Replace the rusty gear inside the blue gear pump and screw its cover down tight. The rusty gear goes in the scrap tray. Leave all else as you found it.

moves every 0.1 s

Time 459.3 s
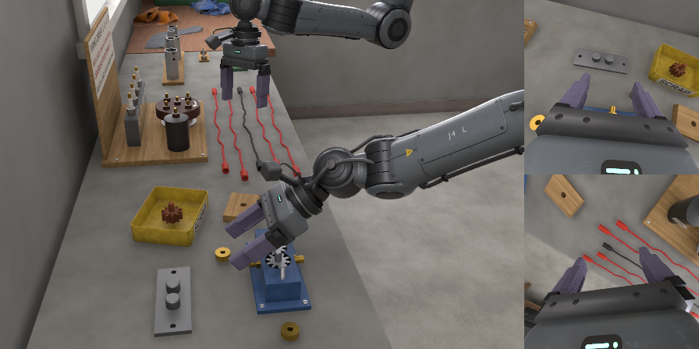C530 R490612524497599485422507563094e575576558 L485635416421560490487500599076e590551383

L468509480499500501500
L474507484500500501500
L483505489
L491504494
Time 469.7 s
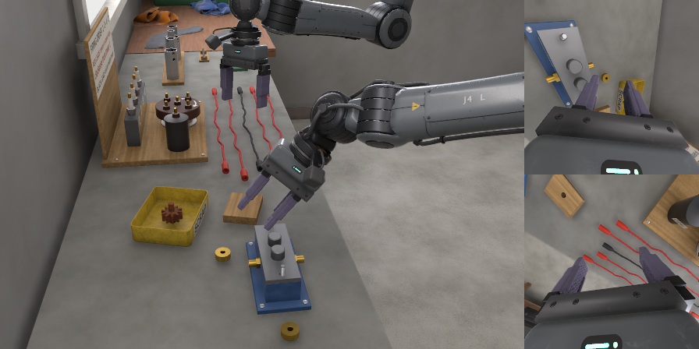C530 R490612524497599485422507563094e575576558 L496625427441580492419442512046e600550383

L492508505530459492500e511543545
L492507505528458492500e505546557
L491506506525457492500e499545568
L491507505524456492500
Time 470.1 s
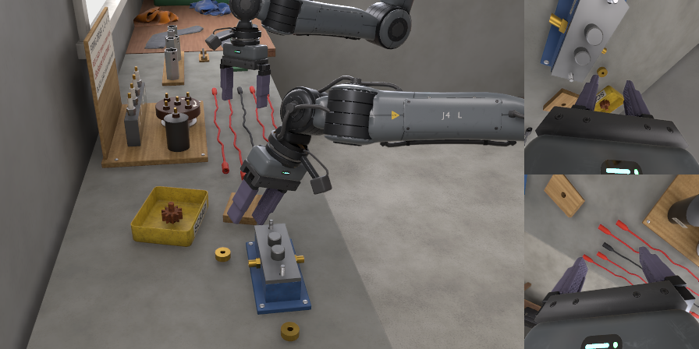C530 R490612524497599485422507563094e575576558 L492628429456590494430462439046e602569407

L491507506522456492500
L491507506520455491500
L491506506518454491500
L491505506515453491500
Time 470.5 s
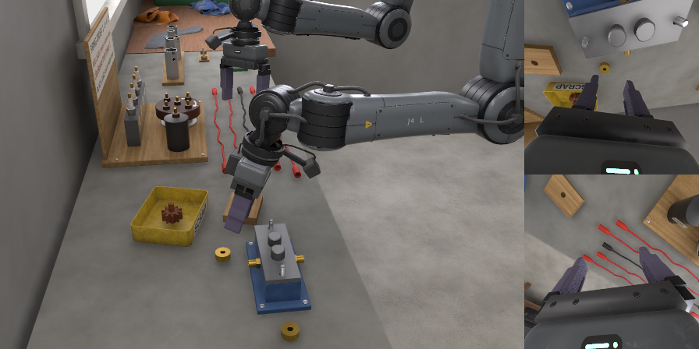C530 R490612524497599485422507563094e575576558 L489631431472596497486493401046e593579437

L491505505513452490500
L491505504511452490500
L491507505509452490500
L491509505507453490500
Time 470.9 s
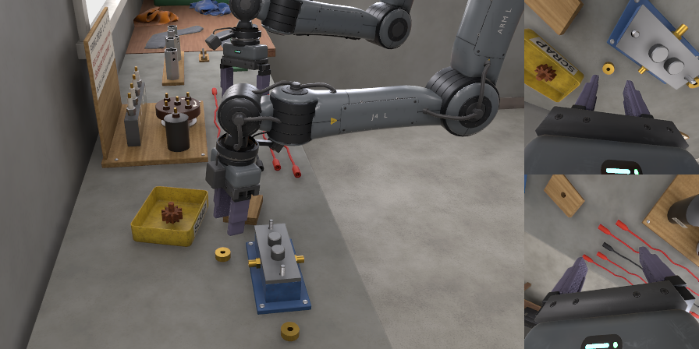C530 R490612524497599485422507563094e575576558 L485634434489599499557505418046e582579445

L492517504505457491500
L494524503503464493500
L496524502501476495500
L498518501500487497500
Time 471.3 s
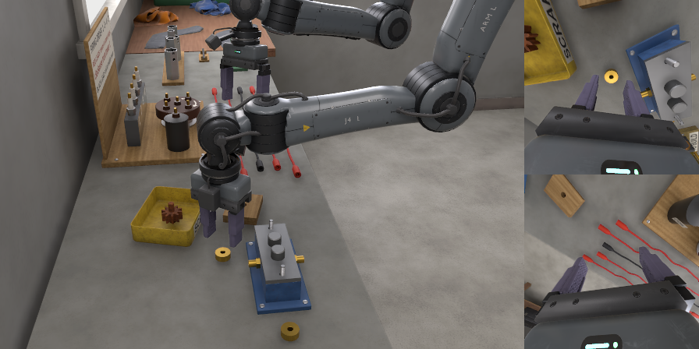C530 R490612524497599485422507563094e575576558 L482643435500600500588500453046e572577445

L499509500500494499500
hold
hold
hold
hold
